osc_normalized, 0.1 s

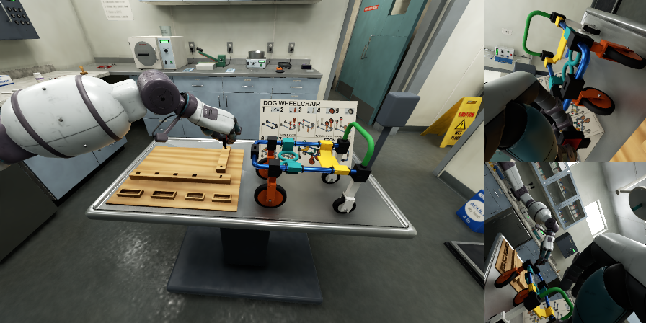R 522 -538 301, 58 47 -67, 3 81 59, 46, tips 21 25 154, 29 91 154, 6 91 154. L 801 93 219, 64 -5 -77, 4 100 -4, 8, tips 21 -43 153, 33 -71 155, 9 -71 155. Base. Head 3 36. Camera 262 5 512, 81 4 -59, 5 -100 0

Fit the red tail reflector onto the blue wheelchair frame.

[0.000, 0.000, 0.000, 0.000, 0.000, 0.000, 0.23, 0.000, 0.000, 0.000, 0.000, 0.000, 0.000, 0.000, 0.000, 0.000, -0.024, -0.071, 0.106, 0.000, 0.000, 0.000, 1.00, 0.000, 0.000, 0.000, 0.000, 0.000, 0.000, 0.000, 0.000, 0.000, 0.000, 0.000, 0.000, 0.000, 0.000]
